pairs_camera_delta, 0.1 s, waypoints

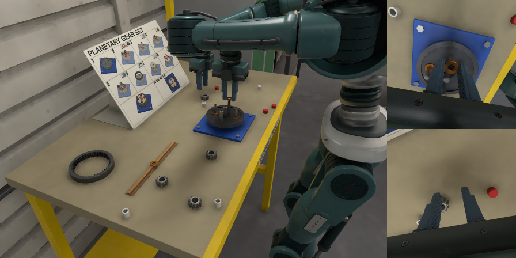R 36 -180 1206, 4 83 56, 55 -48 68, 33. L 123 -110 1015, 4 84 55, 90 21 -39, 22. Base. Camera 563, -4 -83 -55

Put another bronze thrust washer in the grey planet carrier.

R: position x=+0 y=-1 z=+0 | L: position x=+0 y=+4 z=+3 grip=-10 | base forward=+1 left=+0 turn_left=+0.0
